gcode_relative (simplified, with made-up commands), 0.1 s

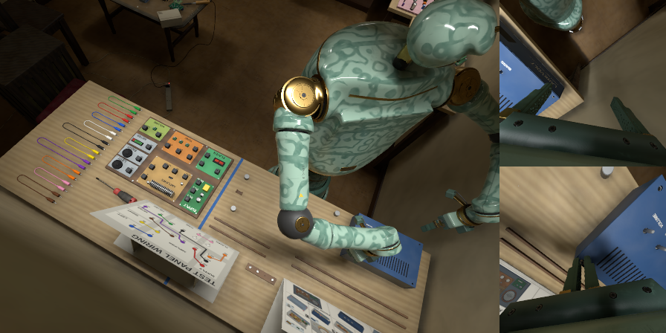R 414 -19 89, 1 1 -100, -32 95 0, 8. L 390 320 133, 0 0 -100, 0 100 0, 110. Base. Camera 464 -503 1034, -42 17 -89, 20 98 10

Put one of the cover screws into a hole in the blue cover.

T1 G91 G1 X0.3 Y0.0 Z-0.5 A0.0 B0.0 C0.0 S18.8
